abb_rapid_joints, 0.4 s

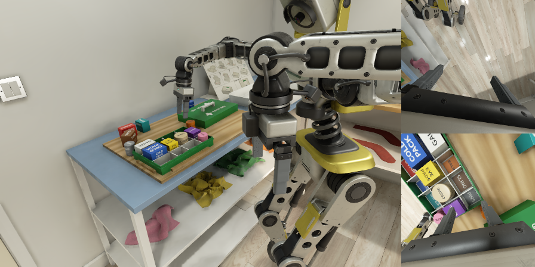R joints 98 62 -100 106 -91 76 23, 463 -277 140, 16 7 -98, 36 -93 -1, 60. L joints 3 109 10 126 113 -90 37, 305 343 247, 0 0 -100, 0 100 0, 110. Torso joints 415. Base. Camera 447 716 519, -5 -90 -44, -99 10 -9
T_ROB_R: MoveAbsJ [97.9,61.6,-100.4,105.5,-90.9,76.3,22.9], vmax, fine, tool0;
T_ROB_R: g_MoveTo 59.7;
T_ROB_L: MoveAbsJ [3.2,109.0,10.5,126.0,113.4,-89.5,37.2], vmax, fine, tool0;
T_ROB_L: g_MoveTo 110.0;
Set_torso [414.6];
Set_base [0.0,0.0,0.0];

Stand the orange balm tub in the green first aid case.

T_ROB_R: MoveAbsJ [96.8,66.8,-102.4,101.8,-88.9,83.4,24.2], vmax, fine, tool0;
T_ROB_R: g_MoveTo 59.6;
T_ROB_L: MoveAbsJ [3.1,108.9,10.4,126.0,113.2,-89.4,37.2], vmax, fine, tool0;
Set_torso [415.5];
